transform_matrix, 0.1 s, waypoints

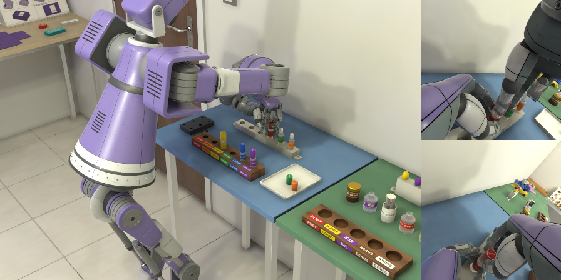R 500 -88 910, 0 0 -100, 25 -97 0, 12, tips 15 34 124, 24 61 125, 6 60 125, -10 43 56. L 504 -82 869, -33 -78 -53, -92 38 0, 14, tips 16 -32 124, 24 -61 126, 7 -60 125, -10 -43 56. Base. Camera -742 -1316 1868, 53 68 -51, 78 -63 -3
right matrix: 0.967 0.254 -0.001 0.500 0.254 -0.967 0.000 -0.088 -0.001 0.000 -1.000 0.910; gripper: 0.012; thumb: 0.015 0.034 0.124; index: 0.024 0.061 0.125; middle: 0.006 0.060 0.125; ring: -0.010 0.043 0.056
left matrix: -0.202 -0.923 -0.326 0.504 -0.492 0.384 -0.781 -0.082 0.847 0.002 -0.532 0.869; gripper: 0.014; thumb: 0.016 -0.032 0.124; index: 0.024 -0.061 0.126; middle: 0.007 -0.060 0.125; ring: -0.010 -0.043 0.056
base: 0.000 0.000 0.000

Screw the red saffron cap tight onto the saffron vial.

right matrix: 0.960 0.280 -0.001 0.500 0.280 -0.960 0.000 -0.087 -0.001 0.000 -1.000 0.910; gripper: 0.013; thumb: 0.015 0.033 0.124; index: 0.024 0.062 0.125; middle: 0.006 0.061 0.125; ring: -0.010 0.042 0.057
left matrix: -0.198 -0.925 -0.325 0.502 -0.486 0.381 -0.787 -0.082 0.851 0.003 -0.525 0.870; gripper: 0.001; thumb: 0.016 -0.042 0.121; index: 0.022 -0.052 0.123; middle: 0.006 -0.054 0.123; ring: -0.010 -0.042 0.056
base: -0.001 0.000 0.000
